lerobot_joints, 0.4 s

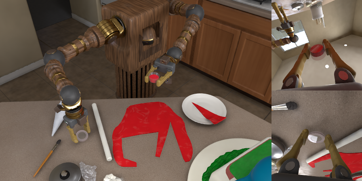R joints 149 92 38 77 -92 -93 -19, 354 -660 29, 5 1 -100, -9 100 0, 50. L joints 107 -18 67 66 -57 18 -6, 477 -361 209, 26 -96 0, 96 26 0, 36. Torso joints 363. Camera 1001 -973 845, -54 53 -65, 71 71 -1
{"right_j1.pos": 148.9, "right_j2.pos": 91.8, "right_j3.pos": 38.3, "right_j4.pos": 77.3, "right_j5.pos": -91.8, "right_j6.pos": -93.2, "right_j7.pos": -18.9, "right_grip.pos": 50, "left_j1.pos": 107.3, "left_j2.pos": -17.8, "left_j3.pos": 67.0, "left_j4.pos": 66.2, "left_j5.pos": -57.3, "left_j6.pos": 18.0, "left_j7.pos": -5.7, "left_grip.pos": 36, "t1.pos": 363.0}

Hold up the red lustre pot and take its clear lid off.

{"right_j1.pos": 147.9, "right_j2.pos": 92.2, "right_j3.pos": 37.6, "right_j4.pos": 77.4, "right_j5.pos": -91.9, "right_j6.pos": -91.3, "right_j7.pos": -18.7, "right_grip.pos": 64, "left_j1.pos": 107.3, "left_j2.pos": -17.8, "left_j3.pos": 67.0, "left_j4.pos": 66.2, "left_j5.pos": -57.3, "left_j6.pos": 18.0, "left_j7.pos": -5.7, "left_grip.pos": 26, "t1.pos": 363.0}
